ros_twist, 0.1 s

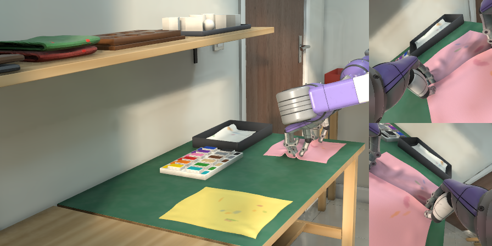R 448 -120 14, 2 0 -100, 100 2 2, 1, tips 16 29 123, 22 45 123, 6 44 122, -10 40 64. L 443 74 14, 2 0 -100, -100 -2 -2, 3, tips 15 -34 122, 23 -51 124, 6 -52 123, -10 -40 65. Base. Camera -202 1750 544, 53 -82 -23, -84 -54 -3

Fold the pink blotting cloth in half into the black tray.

right_twist: {linear: {x: 0.000, y: 0.000, z: 0.000}, angular: {x: 0.00, y: 0.00, z: 0.00}}
right_gripper: {position: 0.000}
right_thumb: {thumb_x: 0.011, thumb_y: 0.063, thumb_z: -0.058}
right_index: {index_x: -0.006, index_y: -0.037, index_z: -0.023}
right_middle: {middle_x: -0.006, middle_y: -0.039, middle_z: -0.026}
right_ring: {ring_x: 0.000, ring_y: -0.010, ring_z: -0.005}
left_twist: {linear: {x: 0.000, y: 0.000, z: 0.000}, angular: {x: 0.00, y: 0.00, z: 0.00}}
left_gripper: {position: 0.000}
left_thumb: {thumb_x: 0.000, thumb_y: 0.000, thumb_z: 0.000}
left_index: {index_x: -0.010, index_y: 0.005, index_z: -0.008}
left_middle: {middle_x: 0.000, middle_y: 0.000, middle_z: 0.000}
left_ring: {ring_x: 0.000, ring_y: 0.000, ring_z: -0.010}
cmd_vel: {linear: {x: 0.000, y: 0.000}, angular: {z: 0.00}}
